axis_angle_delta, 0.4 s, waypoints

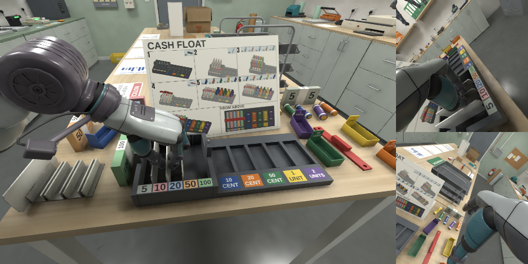R 594 -490 359, 0 0 -100, 100 0 0, 119, tips 21 -14 152, 30 130 154, 6 130 155. L 540 27 71, 18 -8 -98, -3 100 -8, 1, tips 21 -45 154, 30 -67 155, 6 -66 154. Base. Head -7 39. Camera 266 -10 367, 78 -9 -62, -12 -99 0

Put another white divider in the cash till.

right position: 0.1 0.0 0.0
left position: 0.0 -0.2 0.2; rotation: 0.88 0.46 -0.04 0.4; gripper: 1.5; thumb: 0.0 0.6 -0.1; index: 0.0 -0.8 0.0; middle: 0.0 -1.1 0.1
base: 0.0 0.0 0.0
